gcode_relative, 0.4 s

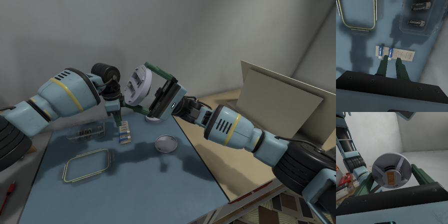R 514 73 320, -32 72 61, 26 -55 79, 99. L 653 215 84, -1 1 -100, 97 26 -1, 23. Base. Camera 212 0 472, 79 0 -61, 0 -100 0

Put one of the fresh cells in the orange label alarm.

T1 G91 G1 X0.0 Y0.0 Z0.0 A0.0 B0.0 C0.0 S88.9
T2 G91 G1 X-1.2 Y-5.2 Z-0.6 A0.1 B0.0 C3.7 S22.6
